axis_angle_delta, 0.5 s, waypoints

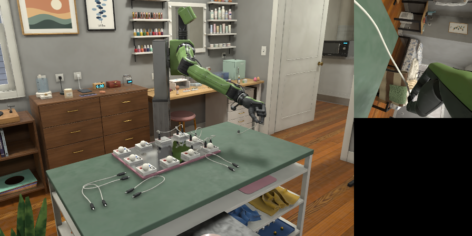R 418 -765 1003, -3 -88 -47, 100 -4 0, 1, tips 13 34 125, 16 56 126, 6 44 66, -10 42 59. Base. Camera 74 -2049 1415, -4 96 -29, 100 3 -2

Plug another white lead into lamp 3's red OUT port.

position: -0.2 5.0 5.7; rotation: -0.77 0.49 -0.41 16.1; gripper: 0.0; thumb: 0.1 0.9 -0.2; index: 0.2 -0.9 -0.3; middle: 0.0 0.0 0.0; ring: 0.0 0.0 0.0
